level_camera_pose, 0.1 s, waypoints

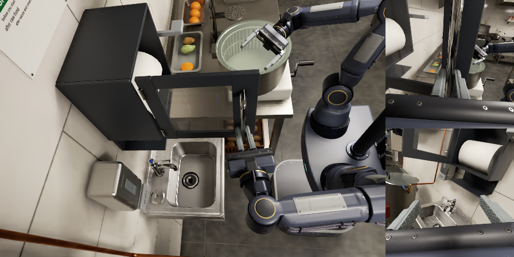R 115 743 706, -73 7 -68, -66 -35 66, 110. L 34 630 331, -9 13 99, 100 0 9, 14. Camera 2035, -14 86 49, 99 16 0
R529686426427507432434465566110 L508657333491513599600500509014

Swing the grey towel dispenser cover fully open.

R529685426427507432434464566110 L508657330490514599600500510034
